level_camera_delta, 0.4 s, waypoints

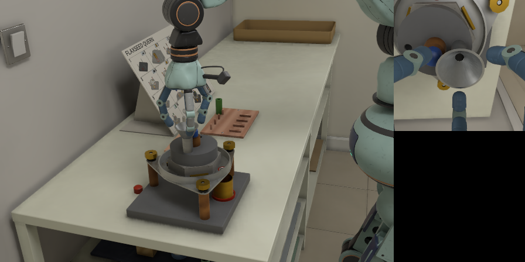R -43 417 967, -2 100 -2, -77 -3 -64, 66, tips 0 -41 146, 35 20 146, -36 20 147. Base. Camera 647, -2 41 91, 100 5 0

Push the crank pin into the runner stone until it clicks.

R493473565501497500477t500512500i490494500m511494500 B500500500
